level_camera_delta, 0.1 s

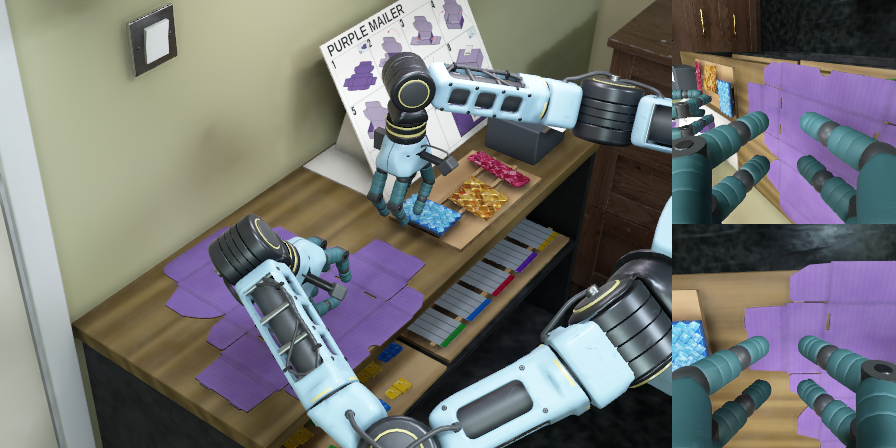R 106 938 1275, 0 100 0, -64 0 -77, 19, tips 19 -18 131, 19 18 131, -19 18 131, -19 -18 131. L -6 917 1071, 43 71 56, -42 71 -57, 21, tips 19 18 131, 19 -18 131, -19 -18 131, -19 18 131. Base. Camera 1879, 0 61 80, 100 -1 0

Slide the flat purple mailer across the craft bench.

R500500501500500500501t500500500i500501501m500501501r500499501 L500500501500500500499t500500500i500500499m500500499r500501499 B507548498
